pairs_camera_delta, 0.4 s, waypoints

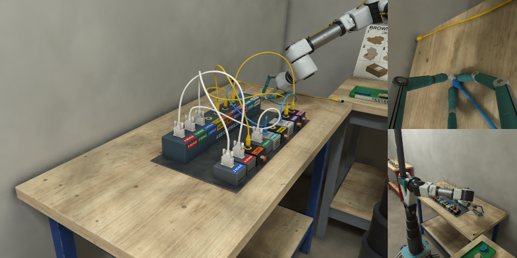R 327 -154 1593, -32 26 91, 25 95 -19, 21, tips 0 -17 199, 14 9 199, -15 8 199. Base. Camera 532, 0 -91 -41

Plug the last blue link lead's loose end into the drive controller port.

position x=+0 y=+5 z=+3 rotation rx=+0.0 ry=-0.1 rz=+0.1 grip=+2 thumb thumb_x=+0 thumb_y=+0 thumb_z=+0 index index_x=+1 index_y=+1 index_z=+1 middle middle_x=+0 middle_y=+2 middle_z=+1 | base forward=+0 left=+0 turn_left=+0.0
